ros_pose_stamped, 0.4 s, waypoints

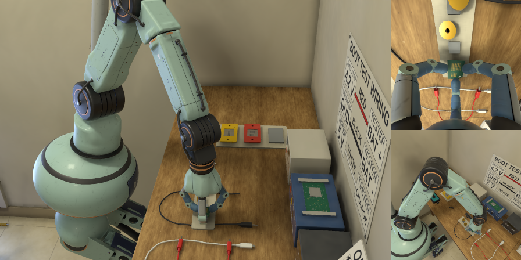R 279 -303 24, 1 -1 -100, 85 -52 1, 29, tips 0 -24 132, 19 11 133, -18 10 132. Camera 324 -1143 811, -6 85 -53, 100 4 -4
pose: {position: {x: 0.2788, y: -0.3032, z: 0.0241}, orientation: {x: 0.873, y: 0.488, z: 0.001, w: 0.005}}
gripper: {position: 0.0287}
thumb: {thumb_x: 0.0000, thumb_y: -0.0243, thumb_z: 0.1324}
index: {index_x: 0.0186, index_y: 0.0111, index_z: 0.1327}
middle: {middle_x: -0.0184, middle_y: 0.0104, middle_z: 0.1319}

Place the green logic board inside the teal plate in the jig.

pose: {position: {x: 0.2788, y: -0.3032, z: 0.0305}, orientation: {x: 0.871, y: 0.492, z: 0.001, w: 0.005}}
gripper: {position: 0.0143}
thumb: {thumb_x: 0.0000, thumb_y: -0.0206, thumb_z: 0.1304}
index: {index_x: 0.0156, index_y: 0.0061, index_z: 0.1307}
middle: {middle_x: -0.0153, middle_y: 0.0086, middle_z: 0.1304}
